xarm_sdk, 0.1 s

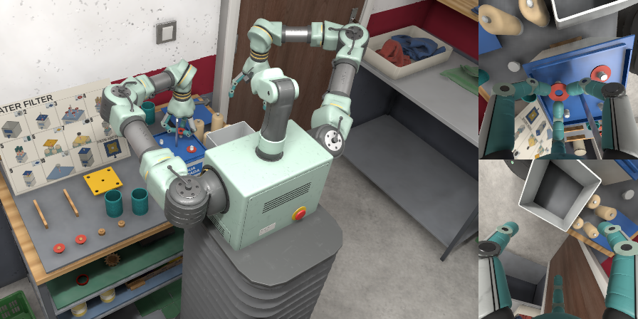R 449 -288 1112, 0 0 -100, 100 1 0, 134, tips 0 -75 146, 65 37 147, -65 37 147. L 512 -38 994, 0 0 -100, -97 -26 0, 27, tips 0 22 132, 18 -10 132, -18 -11 132. Base. Camera -574 601 2065, 56 -47 -68, -56 -82 11
right.set_servo_cartesian([449.5, -288.4, 1112.4, 179.8, -0.2, 90.7])
right.set_gripper_position(800)
right.move_thumb(0.0, -75.2, 146.3)
right.move_index(64.7, 37.2, 146.8)
right.move_middle(-64.7, 37.2, 146.8)
left.set_servo_cartesian([512.4, -38.1, 994.1, 179.9, 0.2, -74.9])
left.set_gripper_position(160)
left.move_thumb(0.0, 21.9, 132.4)
left.move_index(18.2, -10.5, 132.5)
left.move_middle(-18.4, -10.6, 132.3)
base.move(0.0, 0.0, 0.0)

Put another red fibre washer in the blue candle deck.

right.set_servo_cartesian([449.4, -288.6, 1112.3, 179.8, -0.2, 90.7])
right.set_gripper_position(801)
right.move_thumb(0.0, -75.0, 147.0)
right.move_index(65.1, 37.4, 146.7)
right.move_middle(-65.1, 37.4, 146.7)
left.set_servo_cartesian([513.3, -38.3, 990.2, 179.9, 0.2, -74.9])
left.set_gripper_position(72)
left.move_thumb(0.0, 17.0, 130.0)
left.move_index(11.4, -6.6, 128.8)
left.move_middle(-11.4, -6.7, 128.2)
base.move(-0.1, 0.0, 0.0)
